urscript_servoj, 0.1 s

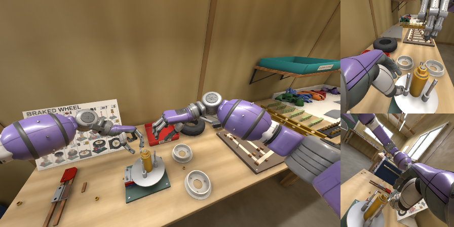R joints 91 32 -68 83 133 -63 -71, 475 40 1065, -12 52 -85, -23 82 53, 26, tips 15 26 124, 24 67 125, 6 68 125, -10 40 66. L joints 92 58 -81 90 122 -50 -15, 497 156 974, -33 -44 -83, -78 63 -2, 27, tips 15 -25 124, 24 -68 126, 6 -68 125, -10 -40 66. Torso joints 465. Base. Head 1 33. Camera 159 2 1373, 84 2 -54, 2 -100 0
servoj([1.5944, 0.5505, -1.1910, 1.4482, 2.3233, -1.1061, -1.2312]) # right
rq_move(186) # right
set_thumb([0.015, 0.026, 0.124]) # right
set_index([0.024, 0.067, 0.125]) # right
set_middle([0.006, 0.068, 0.125]) # right
set_ring([-0.010, 0.040, 0.066]) # right
servoj([1.6053, 1.0180, -1.4199, 1.5726, 2.1343, -0.8701, -0.2631]) # left
rq_move(182) # left
set_thumb([0.015, -0.025, 0.124]) # left
set_index([0.024, -0.068, 0.126]) # left
set_middle([0.006, -0.068, 0.125]) # left
set_ring([-0.010, -0.040, 0.066]) # left
set_torso([0.465])
set_base([0.000, 0.000, 0.0000])
set_head([0.0201, 0.5730])

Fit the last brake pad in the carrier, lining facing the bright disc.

servoj([1.5932, 0.5497, -1.1918, 1.4467, 2.3232, -1.1063, -1.2320]) # right
rq_move(187) # right
set_index([0.024, 0.068, 0.126]) # right
set_ring([-0.010, 0.041, 0.065]) # right
servoj([1.6079, 1.0196, -1.4214, 1.5754, 2.1357, -0.8740, -0.2594]) # left
set_ring([-0.010, -0.041, 0.065]) # left
set_base([0.000, 0.000, -0.0001])
set_head([0.0220, 0.5703])
